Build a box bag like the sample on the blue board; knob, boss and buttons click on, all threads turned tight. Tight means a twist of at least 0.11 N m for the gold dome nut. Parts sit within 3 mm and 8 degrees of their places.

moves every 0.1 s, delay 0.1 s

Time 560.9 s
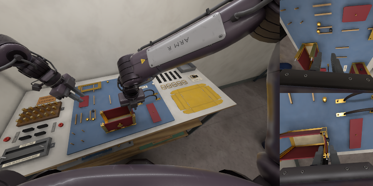C549 R492610319498600503597501524017e555500292 L423607329537593505486500599025e371540256 E500550

R538484503499525505500e544496492 L494545503502492495500
R548489504498531506500e554501490 L494543503501492495500
R554491504497534507500e560506487 L495537503501493496500
R554491504497535507500e560511484 L496529502501495497500
R554492504496535507500e562523484 L497519500501496498500
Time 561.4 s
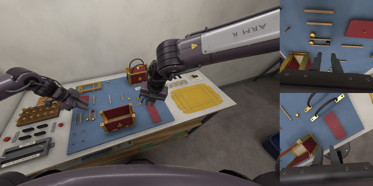C549 R517603321488599504593513466017e585501284 L419629331544589512473500596025e369546252 E500550

R553492504495534507500e562534482 L498511499
R554492504494534507500e556538477 L499504499
R554491505493534507500e546535473
R554491505492534506500
R553491504491534506500
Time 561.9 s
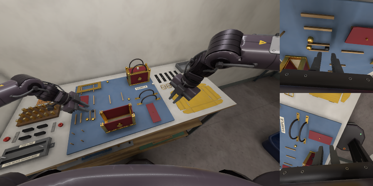C549 R543599324477597504556516419017e611517272 L418632331545589514471500596025e369547252 E500550

R552491504491533506500
R549492505491531506500
R542493504492526505500
R533494504494520504500
R522496502495513503500
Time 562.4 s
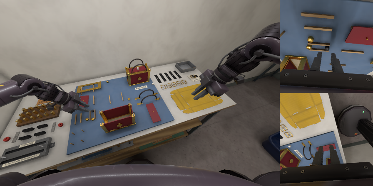C549 R569595326468595504501504400017e624529257 L418632331544589514471500596025e369547252 E500550

R513497500497508501500
R506498500
Re498495502
R500499499500500500500
hold
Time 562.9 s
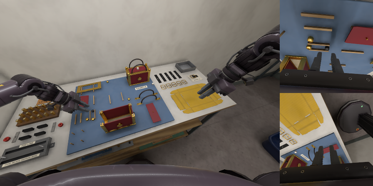C549 R574594327466594504490500400017e625531255 L418632331544589514471500596025e369547252 E500550

R500500499
hold
L500500500
R499500499
hold
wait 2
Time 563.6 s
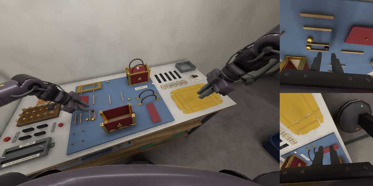C549 R574595327466594503490500400017e625531255 L418632331544589514471500596025e369547252 E500550

L501501499
L503504500
L505508501
L507512501
L507514501500499499500
L507513501e501507508
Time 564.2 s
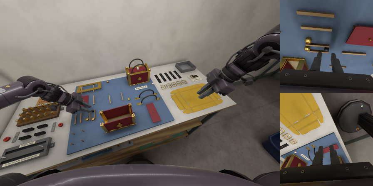C549 R574595327466594503490500400017e625531255 L420636332544589513471500596025e369547255 E500550

L505510501e502507507
L503506500e502502506
hold
hold
hold
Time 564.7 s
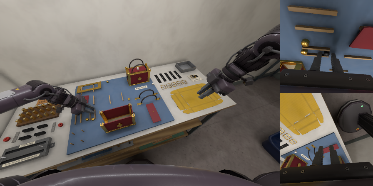C549 R574595327466594504490500400017e625531255 L423640333545588514470500595025e370549257 E500550

L500500499501500500475
hold
hold
hold
hold
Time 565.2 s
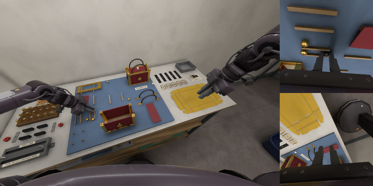C549 R574595327466594503490500400017e625531255 L423641333545588514470500595015e370549257 E500550

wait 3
L500493499
L499486499
L496478503500499501500
L491474509499498502500
L479478521498496505500
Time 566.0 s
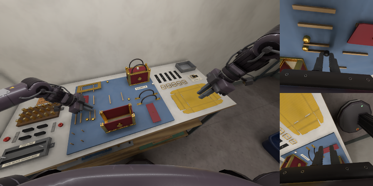C549 R574595327466594503490500400017e625531255 L421634334544589515469499595015e370548255 E500550

L468486533498494507500
L464491536498493508500
L466495533499493508500e512489528
L476502521500495505500
L486508510500497503500
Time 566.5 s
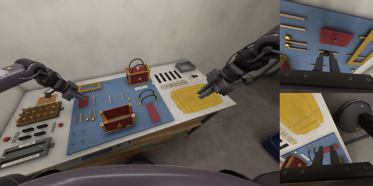C550 R574594327466594503490500400017e625531255 L405628351531594516458498591015e374543268 E500550

L494510501
L498508499
hold
hold
hold
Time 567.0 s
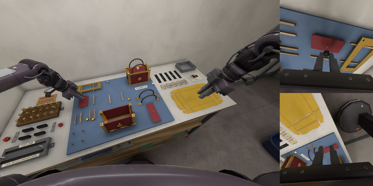C549 R574594327466594504490500400017e625531255 L402632353529594517457498590015e375544269 E500550

hold
L500500498
L500501499
L500503499
L500504499501500499500
L499504498
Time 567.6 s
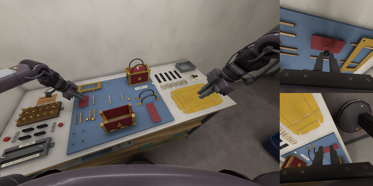C549 R574594327466594503490500400017e625531255 L402632353529594516457498590015e375544269 E500550

L499504498500500498500
L499504499
L500504499
L500505499
L500505499
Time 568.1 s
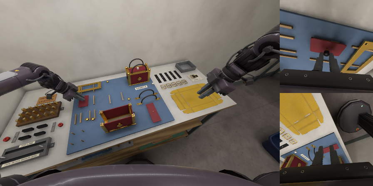C549 R574594327466594503490500400017e625531255 L401635353532593517457499590015e375545269 E500550

L499504499500500499500
L499504498
L500505498
L500505499
L499506499
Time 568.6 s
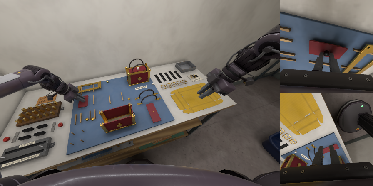C549 R574594327466594504490500400017e625531255 L401638353532593517457499590015e375546270 E500550

L499508498
L499510498
L499511498
L499501500500500500500
L499501499
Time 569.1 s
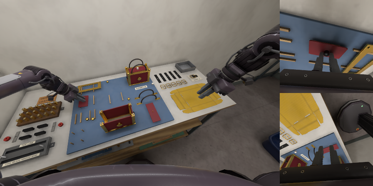C549 R573594327466594504490500400017e624531256 L401638354533593518457498590015e375547271 E500550

hold
hold
hold
hold
L500499499500500500500
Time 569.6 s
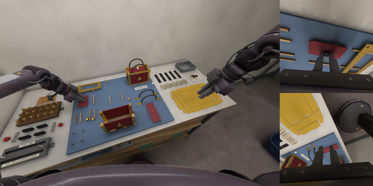C549 R573594327466594504490500400017e625531255 L401638353533593518457498590015e375547270 E500550

hold
hold
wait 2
L500500499500500500510
hold
hold
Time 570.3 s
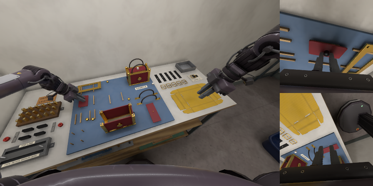C549 R574594327466594504490500400017e625531255 L401638353533593518457498590019e375546270 E500550

hold
hold
hold
L501498498
L501497498
L501496499499500501500
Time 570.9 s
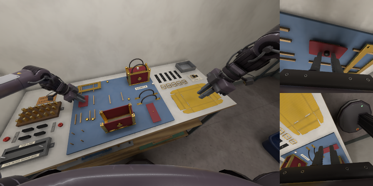C549 R574594327466594503490500400017e625531255 L401638353533593517457498590025e375546269 E500550

L501495499
L502495500
L502495500
L501496500
L501497499
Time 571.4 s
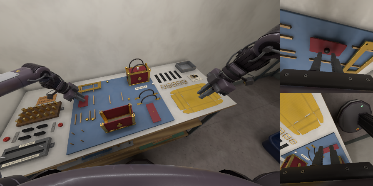C549 R574594327466594503490500400017e625531255 L402636353532593517457499590025e375546270 E500550

hold
hold
L500500499500500500475
hold
hold
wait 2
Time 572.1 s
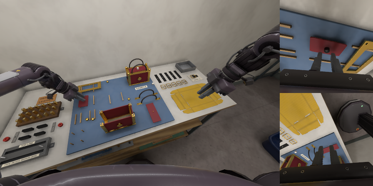C549 R574594327466594503490500400017e625531255 L402635353532593516457499590017e375546270 E500550

hold
L500500499
L500502499
L500504499
L499506498
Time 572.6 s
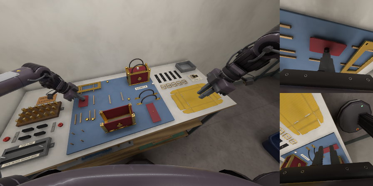C549 R574594327466594503490500400017e625531255 L402636353532593517457499590000e375546270 E500550

L499508498500500500500
L499510498
L498512498
L498513498
L498514497
